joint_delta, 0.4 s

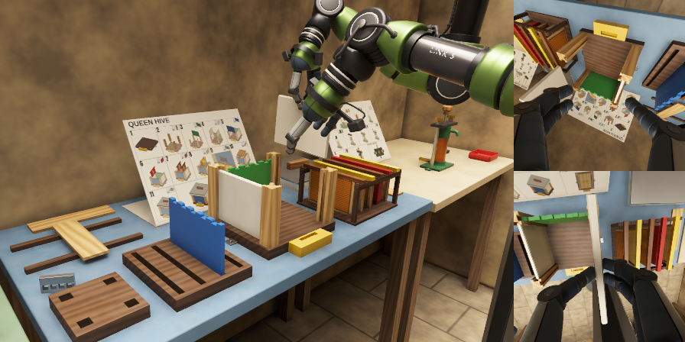R joints -5 -2 126 30 -102 127, 438 -152 330, 2 -11 -99, -37 -93 9, 5, tips 0 -12 144, 12 10 146, -12 10 146. L joints -30 -33 136 -25 -76 -66, 351 77 291, 42 -52 -74, 40 84 -36, 74, tips 0 46 145, 12 -45 147, -12 -45 147. Torso joints 815. Base. Camera 114 828 455, 40 -87 -29, -90 -43 3

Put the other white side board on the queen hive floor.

R511480486497528468495t500514494i500490496m500490496 L499500500499500501501t500500500i500500500m500500500 B500500500
